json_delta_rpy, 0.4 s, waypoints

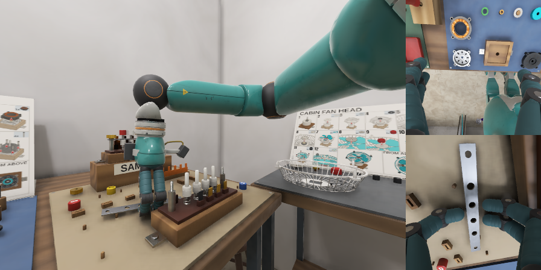R 455 -207 1, 3 5 -100, -96 28 -1, 23, tips 0 -21 130, 12 19 131, -12 19 131. L 423 285 272, 0 0 -100, 0 -100 0, 126, tips 0 75 145, 12 -74 147, -12 -74 147. Base. Head -46 1. Camera 159 -65 157, 70 -72 -2, -72 -70 0

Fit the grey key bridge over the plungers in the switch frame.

{"right": {"position": {"x": 0.1, "y": 0.0, "z": 0.8}, "rotation": {"roll": 0.2, "pitch": -0.3, "yaw": 0.0}, "grip": 0.12, "thumb": {"thumb_x": 0.0, "thumb_y": 4.9, "thumb_z": -0.6}, "index": {"index_x": 0.0, "index_y": -4.4, "index_z": 0.1}, "middle": {"middle_x": 0.0, "middle_y": -4.5, "middle_z": 0.0}}, "left": {"position": {"x": 0.1, "y": 0.0, "z": 0.1}}, "base": {"forward": 0.1, "left": -0.2, "turn_left": 0.0}, "head": {"pan": 0.1, "tilt": 0.1}}
